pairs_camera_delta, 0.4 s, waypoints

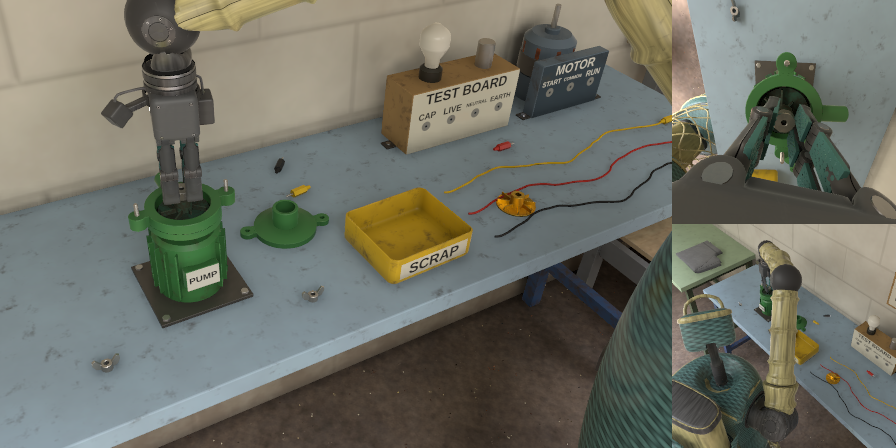R -209 -55 957, -5 79 61, -27 -60 75, 22. Camera 1519, 5 -79 -62

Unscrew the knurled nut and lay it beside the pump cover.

position x=+1 y=+1 z=+0 rotation rx=+2.3 ry=-34.9 rz=-27.2 grip=-10
